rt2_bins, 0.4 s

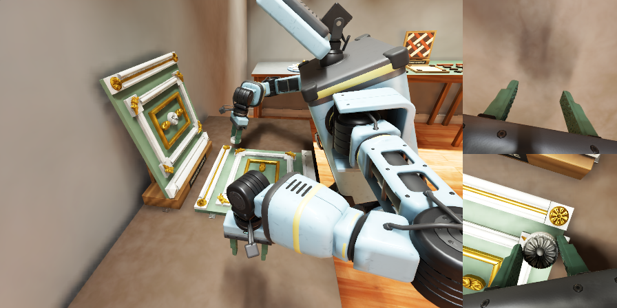R 455 -134 96, 19 11 -97, 50 -86 0, 50. L 298 452 98, 0 0 -100, 100 -1 0, 63. Base. Camera 244 794 623, 21 -81 -54, -98 -22 -5

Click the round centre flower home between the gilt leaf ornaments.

0 71 194 124 127 128 179 159 128 128 128 128 128 128 109 128 128 128
